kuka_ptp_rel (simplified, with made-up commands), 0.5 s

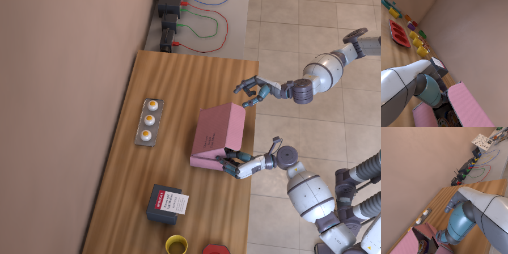R joints 24 46 -40 130 -26 -69 151, 627 -189 115, 81 47 -36, 48 -87 -5, 39, tips 21 17 153, 21 98 155, 8 54 92. L joints 33 34 -51 116 -43 -72 161, 689 106 97, 89 -41 -20, -42 -91 0, 0, tips 22 -45 153, 25 -66 155, 9 -56 79. Torso joints 524. Base. Camera 695 956 1582, 7 -55 -83, -99 -12 -1

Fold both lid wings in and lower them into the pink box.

R: PTP_REL {A1 16.67, A2 5.53, A3 3.72, A4 -9.24, A5 49.89, A6 8.49, A7 -31.30}
R: GRIP(38.0)
L: PTP_REL {A1 0.10, A2 -0.06, A3 0.00, A4 0.05, A5 0.01, A6 -0.07, A7 -0.12}
